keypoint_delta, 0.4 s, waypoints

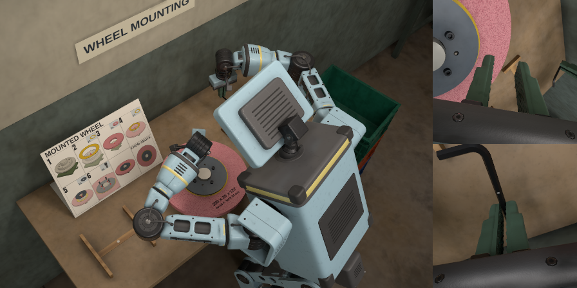R 127 1608 1425, 3 100 3, -88 4 -47, 6. L 22 1510 1081, -2 81 59, 5 -59 81, 25. Base. Camera 1733, 5 81 58, 100 -6 0

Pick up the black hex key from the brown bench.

R467487437515495450522496464 L517497523500498501500499502 B500500500
